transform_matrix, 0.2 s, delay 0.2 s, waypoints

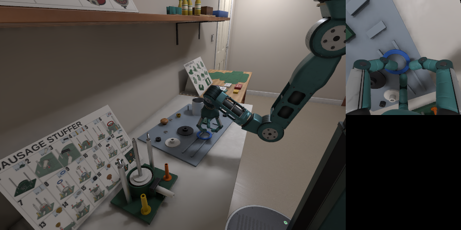R 430 -67 909, 0 1 -100, -34 94 1, 28, tips 0 -22 136, 19 11 136, -19 11 137. Base. Camera 238 673 1414, 42 -77 -47, -89 -46 -5
matrix: -0.939 -0.345 -0.001 0.430 -0.345 0.939 0.007 -0.067 -0.002 0.007 -1.000 0.909; gripper: 0.028; thumb: 0.000 -0.022 0.136; index: 0.019 0.011 0.136; middle: -0.019 0.011 0.137
base: 0.000 0.000 0.000

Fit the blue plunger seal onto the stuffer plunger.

matrix: -0.938 -0.346 0.000 0.430 -0.346 0.938 0.004 -0.066 -0.002 0.004 -1.000 0.901; index: 0.019 0.012 0.136
